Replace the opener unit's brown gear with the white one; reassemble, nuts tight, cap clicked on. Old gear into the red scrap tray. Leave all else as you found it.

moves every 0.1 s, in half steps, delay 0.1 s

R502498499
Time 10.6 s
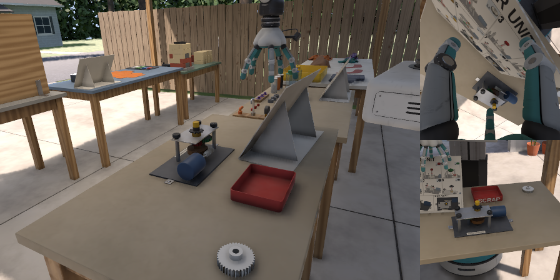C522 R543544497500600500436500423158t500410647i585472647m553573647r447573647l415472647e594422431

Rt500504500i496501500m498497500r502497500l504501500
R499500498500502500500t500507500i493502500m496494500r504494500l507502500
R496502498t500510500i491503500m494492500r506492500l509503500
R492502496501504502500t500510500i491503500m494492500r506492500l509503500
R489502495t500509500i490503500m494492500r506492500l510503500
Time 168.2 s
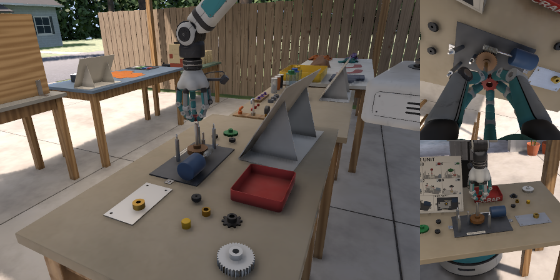C522 R480572469500600501411500454024t500480646i519494647m512515647r488517646l480493647e554449430

R492530404498504501500
R493534401497506499500
R494536400500506500500
R493536398500506500500
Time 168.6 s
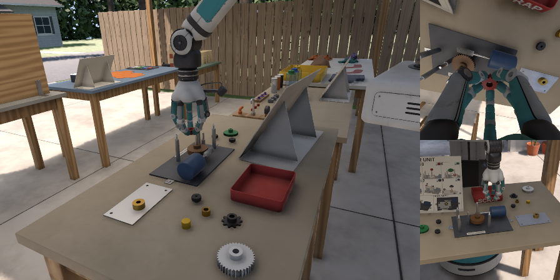C522 R478578448500600500409500458024t500480646i519494647m512515647r488517646l480493647e550449421

R493536398
R492536399498504501500
R493538401498506501500
R493538401498506501500
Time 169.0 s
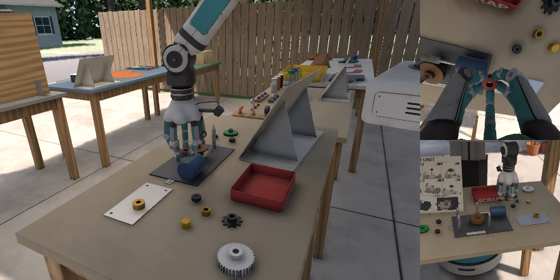C522 R475587427500600500408500461024t500480646i519494647m512515647r488517646l480493647e545452412

R494538402500506500500m487484489l519507490
R494542407500504500500
R495546421498504501500
R496550437
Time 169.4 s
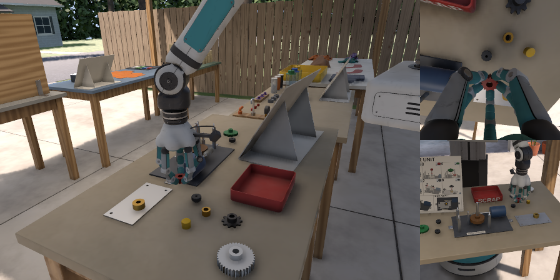C522 R473596406501600500407501464024t500480646i519494646m511516647r488517646l480493647e541458402

R498550462498502501500
R500546483
R502534496
R503522501t500510495i486504493m490488492r508489493l514505492
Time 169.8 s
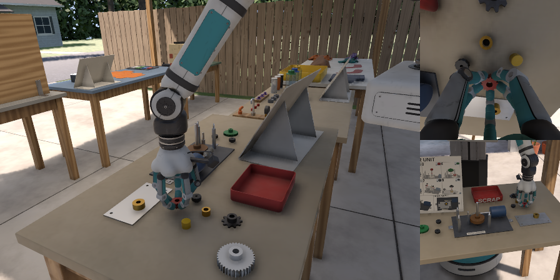C522 R472607399500600500406500466024t500480646i519494646m511516647r488517646l480493647e537465399

R503508501t500503499i495502498m497496498r503496498l505502498
Rt500499500i501500500m501500500r500501500l499500500
hold
Rt500499500m500500499r500500499
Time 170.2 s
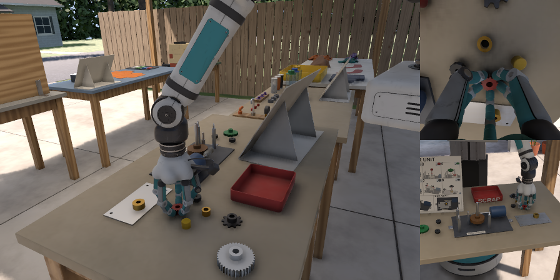C522 R472609399500600500406500466028t500478647i520494647m512517648r487518647l479493647e537466399

Ri500500499m500501499r500500499l499500499
Rt500497499i502499499m501502499r498502499l497499499
Rt500494500i506498500m504506500r497504500l495498500
Rt500495500i506498500r497504500l496499500
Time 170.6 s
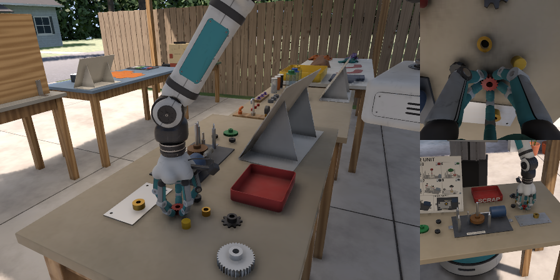C522 R472609399500600500406500466031t500476646i521493646m513518647r486519646l477492646e537466399

Rt500498500i504499500m502503500r498502501
Ri501500500
hold
hold
R503484501l501500500
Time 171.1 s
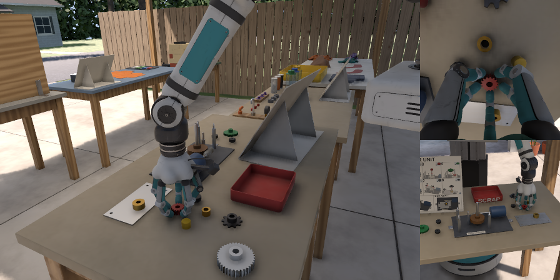C522 R472609399500600500406500466039t500473646i526492646m516522647r484522647l474491647e537466399

R501468502
R502450511
R507440524
R509436549500498500500
